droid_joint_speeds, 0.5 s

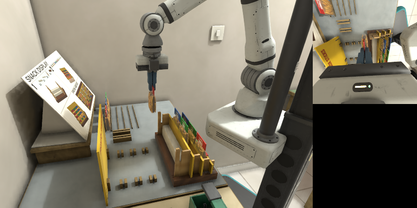R joints -64 14 107 0 59 89, 263 423 263, 0 0 -100, -42 -91 0, 2. Torso joints 495. Base. Camera -288 836 537, 70 -55 -45, -62 -79 0

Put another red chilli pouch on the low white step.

[-0.45, -0.27, 0.04, 0.00, 0.23, 0.45, 1.00, 0.000, 0.000, 0.000, 0.000]
